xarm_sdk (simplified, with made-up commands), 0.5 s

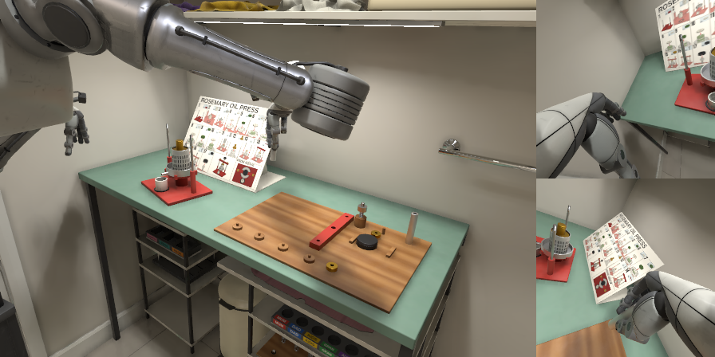R 612 -309 1059, 0 0 -100, 85 53 0, 8, tips 16 36 134, 26 59 135, 6 61 136, -11 46 60. L 370 236 1032, 0 0 -100, -82 -57 0, 104, tips 9 10 133, 25 -112 135, 6 -113 135, -11 -113 131. Base. Camera -316 -718 1370, 84 38 -38, 43 -90 3
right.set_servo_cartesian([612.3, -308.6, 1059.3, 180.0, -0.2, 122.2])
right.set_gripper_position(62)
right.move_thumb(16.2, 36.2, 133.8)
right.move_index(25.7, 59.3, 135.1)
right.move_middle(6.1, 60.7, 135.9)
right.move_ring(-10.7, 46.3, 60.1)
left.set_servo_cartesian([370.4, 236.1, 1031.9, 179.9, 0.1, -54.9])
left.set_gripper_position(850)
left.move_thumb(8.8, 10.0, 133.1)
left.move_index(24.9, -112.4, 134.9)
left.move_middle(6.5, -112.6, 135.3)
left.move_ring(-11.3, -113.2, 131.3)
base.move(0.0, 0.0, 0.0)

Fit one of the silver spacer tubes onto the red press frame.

right.set_servo_cartesian([616.2, -185.2, 1083.1, 179.8, -0.4, 132.0])
right.set_gripper_position(0)
right.move_thumb(14.2, 46.7, 130.8)
right.move_index(24.3, 54.0, 133.1)
right.move_middle(6.1, 53.7, 132.9)
right.move_ring(-10.7, 46.0, 60.2)
left.set_servo_cartesian([370.3, 236.0, 1031.9, 179.8, -0.1, -55.0])
base.move(0.0, 0.2, 0.0)
